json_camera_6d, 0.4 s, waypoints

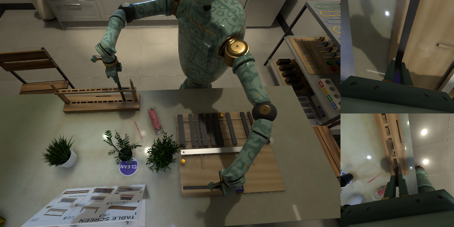R -301 -191 965, -4 49 87, -6 -87 49, 9. L 262 371 875, 0 55 83, -3 -83 55, 15. Base. Camera 1013, 2 -48 -88
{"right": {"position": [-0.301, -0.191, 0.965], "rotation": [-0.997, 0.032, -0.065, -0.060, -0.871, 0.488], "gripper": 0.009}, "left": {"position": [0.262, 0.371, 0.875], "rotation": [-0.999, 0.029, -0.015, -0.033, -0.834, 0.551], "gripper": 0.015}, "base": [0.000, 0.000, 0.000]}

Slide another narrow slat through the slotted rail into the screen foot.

{"right": {"position": [-0.302, -0.182, 0.981], "rotation": [-0.997, 0.032, -0.066, -0.060, -0.871, 0.487], "gripper": 0.000}, "left": {"position": [0.262, 0.372, 0.875], "rotation": [-0.999, 0.029, -0.016, -0.033, -0.834, 0.551], "gripper": 0.000}, "base": [0.000, 0.000, 0.000]}
